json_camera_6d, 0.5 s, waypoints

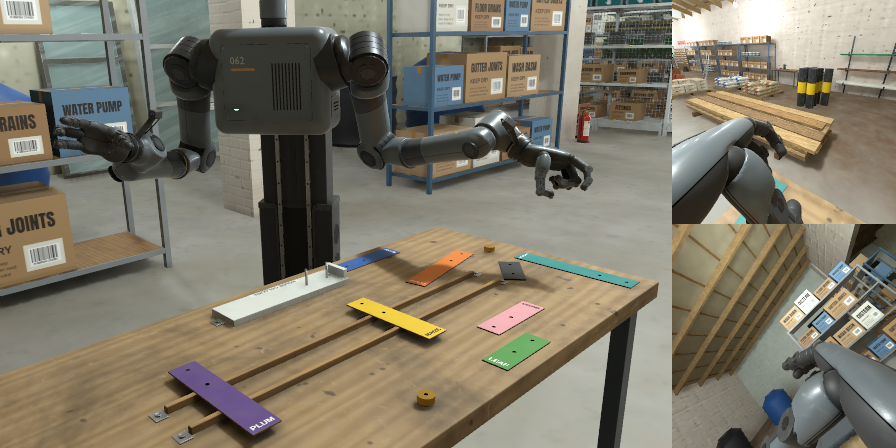R -455 -166 1158, 32 20 -93, -90 -25 -36, 96, tips 17 -13 122, 29 106 123, 6 107 125, -18 107 121. L 498 -67 1313, 16 91 -39, -99 17 -2, 35, tips 17 -11 113, 27 -82 114, 6 -44 75, -13 -40 66. Base. Camera 525, -2 -96 -28
{"right": {"position": [-0.455, -0.166, 1.158], "rotation": [0.305, -0.947, -0.105, -0.898, -0.249, -0.363], "gripper": 0.096, "thumb": [0.017, -0.013, 0.122], "index": [0.029, 0.106, 0.123], "middle": [0.006, 0.107, 0.125], "ring": [-0.018, 0.107, 0.121]}, "left": {"position": [0.498, -0.067, 1.313], "rotation": [-0.050, -0.390, -0.920, -0.985, 0.171, -0.019], "gripper": 0.035, "thumb": [0.017, -0.011, 0.113], "index": [0.027, -0.082, 0.114], "middle": [0.006, -0.044, 0.075], "ring": [-0.013, -0.040, 0.066]}, "base": [0.000, 0.000, 0.000]}

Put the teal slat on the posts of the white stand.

{"right": {"position": [-0.455, -0.166, 1.158], "rotation": [0.304, -0.947, -0.104, -0.898, -0.249, -0.363], "gripper": 0.096, "thumb": [0.017, -0.013, 0.122], "index": [0.029, 0.106, 0.124], "middle": [0.006, 0.107, 0.125], "ring": [-0.018, 0.107, 0.121]}, "left": {"position": [0.522, -0.036, 1.362], "rotation": [0.289, 0.021, -0.957, -0.935, 0.221, -0.277], "gripper": 0.036, "thumb": [0.017, -0.010, 0.113], "index": [0.027, -0.082, 0.114], "middle": [0.006, -0.044, 0.075], "ring": [-0.013, -0.040, 0.066]}, "base": [0.000, 0.000, 0.000]}
